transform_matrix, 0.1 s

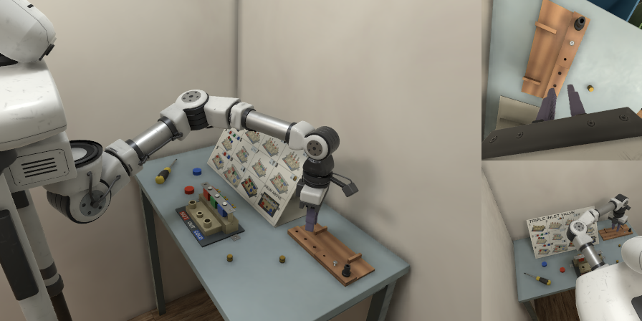R 735 -234 89, 0 -1 -100, -83 -56 1, 23. Base. Camera 208 -750 646, 46 75 -47, 86 -51 1
matrix: 0.563 -0.827 -0.005 0.735 -0.827 -0.562 -0.014 -0.234 0.009 0.012 -1.000 0.089; gripper: 0.023
base: 0.000 0.000 0.000

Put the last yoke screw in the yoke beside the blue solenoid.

matrix: 0.831 -0.556 0.009 0.744 -0.556 -0.831 -0.016 -0.277 0.017 0.008 -1.000 0.083
